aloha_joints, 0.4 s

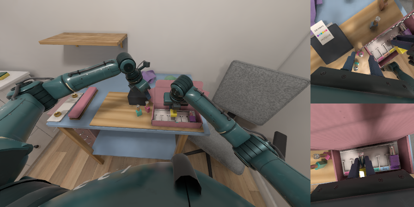R joints 52 7 -54 93 31 -100 48, 516 5 96, 38 7 -92, 18 -98 0, 17. L joints 73 44 -70 101 74 -78 13, 530 154 144, 29 -24 -93, -65 -76 -1, 40. Torso joints 380. Base. Camera 109 17 511, 70 15 -70, 20 -98 0
[1.272, 0.766, -1.230, 1.756, 1.285, -1.365, 0.233, 0.36, 0.903, 0.128, -0.948, 1.621, 0.537, -1.750, 0.832, 0.15, 0.380, 0.000, 0.000, 0.000]

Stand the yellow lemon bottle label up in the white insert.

[1.272, 0.765, -1.229, 1.755, 1.287, -1.366, 0.234, 0.36, 0.905, 0.111, -0.945, 1.562, 0.547, -1.765, 0.837, 0.09, 0.380, 0.000, 0.000, 0.000]
